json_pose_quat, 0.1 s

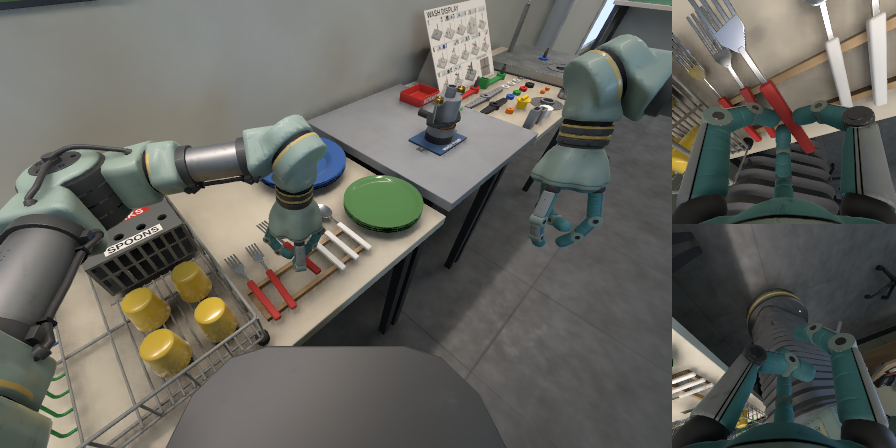R 426 -358 913, -34 0 -94, -94 0 34, 29, tips 0 26 110, 18 10 147, -18 11 146. L 447 76 820, -6 7 -100, 70 -71 -10, 14, tips 0 19 132, 12 -7 132, -10 -7 132. Base. Head 0 46. Camera 107 -2 1272, 69 0 -72, 0 -100 0
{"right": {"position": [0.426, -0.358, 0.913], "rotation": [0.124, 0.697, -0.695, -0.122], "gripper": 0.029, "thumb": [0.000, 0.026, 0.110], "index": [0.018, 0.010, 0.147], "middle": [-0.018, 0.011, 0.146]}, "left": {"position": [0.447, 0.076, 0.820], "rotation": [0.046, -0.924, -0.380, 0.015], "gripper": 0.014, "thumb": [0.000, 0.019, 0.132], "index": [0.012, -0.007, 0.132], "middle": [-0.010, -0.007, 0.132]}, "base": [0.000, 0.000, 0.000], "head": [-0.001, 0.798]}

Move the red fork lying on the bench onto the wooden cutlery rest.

{"right": {"rotation": [0.125, 0.697, -0.695, -0.122], "thumb": [0.000, 0.026, 0.112], "index": [0.018, 0.011, 0.146], "middle": [-0.018, 0.010, 0.146]}, "left": {"position": [0.442, 0.073, 0.813], "rotation": [0.042, -0.928, -0.370, 0.018], "gripper": 0.000, "thumb": [0.000, 0.015, 0.130], "index": [0.012, -0.004, 0.132], "middle": [-0.009, -0.003, 0.131]}}
